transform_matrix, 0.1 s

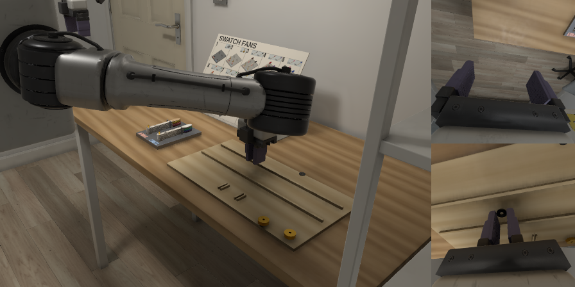R 510 -245 53, 0 -1 -100, 2 -100 1, 16. L 332 443 304, 0 0 -100, 0 -100 0, 94. Base. Camera -146 -890 538, 56 70 -44, 78 -63 0
right matrix: 1.000 0.021 0.003 0.510 0.021 -1.000 -0.008 -0.245 0.003 0.008 -1.000 0.053; gripper: 0.016
left matrix: 1.000 0.001 0.001 0.332 0.001 -1.000 -0.001 0.443 0.001 0.001 -1.000 0.304; gripper: 0.094
base: 0.000 0.000 0.000

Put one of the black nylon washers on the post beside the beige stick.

right matrix: 1.000 0.021 0.003 0.500 0.021 -1.000 -0.007 -0.212 0.002 0.007 -1.000 0.066; gripper: 0.014
left matrix: 1.000 0.000 0.001 0.332 0.000 -1.000 0.000 0.443 0.001 0.000 -1.000 0.304
